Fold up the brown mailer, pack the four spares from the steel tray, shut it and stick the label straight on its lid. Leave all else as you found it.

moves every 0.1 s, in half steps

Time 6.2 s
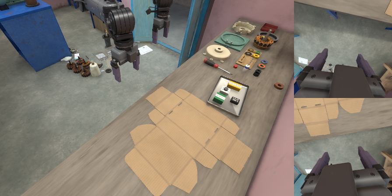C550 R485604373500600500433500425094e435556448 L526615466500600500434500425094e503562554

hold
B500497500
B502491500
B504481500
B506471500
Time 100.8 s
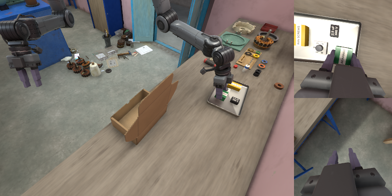C550 R383615363506588453401500487036e384591476 L605641381528594479440500420050e532584460

L457426510
L423450518501500501500
L396474524
L385486527
L383490528501502501500
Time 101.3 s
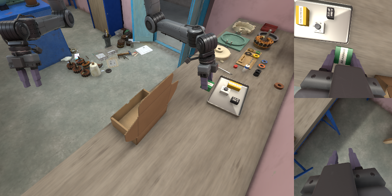C550 R383615363506588453401500487036e384591476 L581631386527594480440500420050e517589469

L385490527
L383488526
L382490527501500501500
L382490521501500504500
L383490502
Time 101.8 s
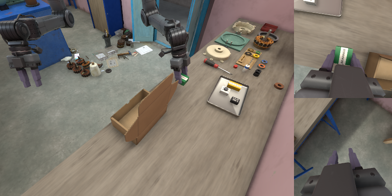C550 R383615364506588453401500487036e384591476 L549628393525595481439500421050e510589488

L385492478501502501500
L396494450501502501500e543498464
L410496426
L419498409
L426500405
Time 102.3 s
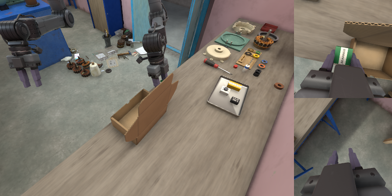C550 R383615363506588453401500487036e384591476 L523627375525595481439500421050e521588476

L430498404500502503500
L430498404
L427498404501500501500
L430500404501500501500
L434504402
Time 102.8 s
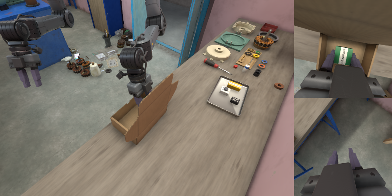C550 R383615363506588453401500487036e384591476 L504627348524596482439501421050e517586447

L440516408
L465540434
L492564460
L512580480
L516580488
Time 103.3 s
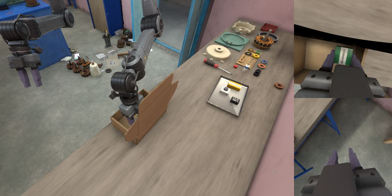C550 R384615363506588453401500487036e384591476 L500642334524596482439501421050e511579430

L510568493
L504554499499502501512
L500530503
L500510503
hold
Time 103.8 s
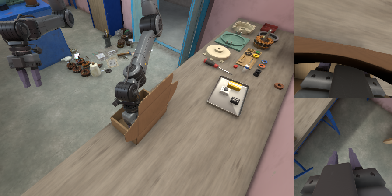C550 R383615363506588453401500487036e384591476 L501652333523596482438500422062e510578428

hold
hold
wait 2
L494458506
L487416510
L486402511
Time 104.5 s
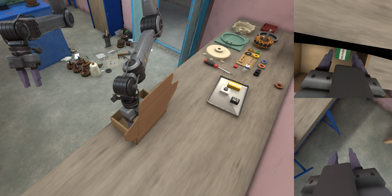C550 R383615363506588453401500487036e384591476 L499643334523596481438500422062e511580431

L490406518
L510420540
L535444569
L559474590501498499500
L571498601
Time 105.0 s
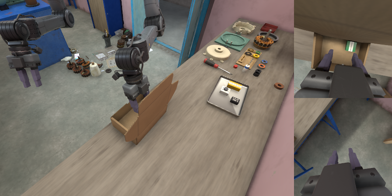C550 R383615363506588453401500487036e384591476 L505624348523596481438500422062e516585445

L575506605e523524611
L575508605e516516612
L575508605500498497500e512508613
L575506602e502502612
L578506599
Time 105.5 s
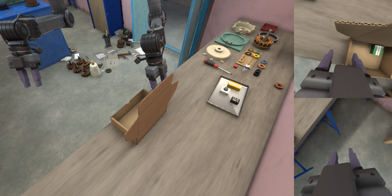C550 R383615363506588453401500487036e384591476 L525626377524595481439500421062e519589476

L583506592
L596506574499500499500
L610506555
L621504531500498497500
L624504511500498497500
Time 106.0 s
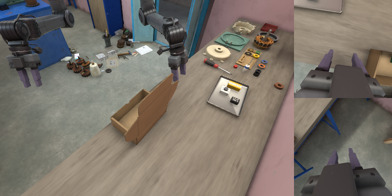C550 R383615364506588453401500487036e384591476 L553628396525595481439500421062e506589488

L629504499
L626504496499498499500
L627502494
L627502494
L629502493499500496500
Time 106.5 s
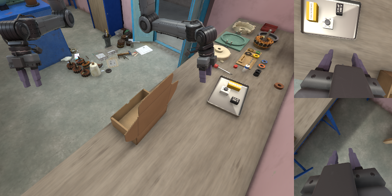C550 R383615363506588453401500487036e384591476 L587629397525595481440500420062e510590469

L629502493
L627506494499498499500
L618514493499498499500e593470472
L578534495
L535552499
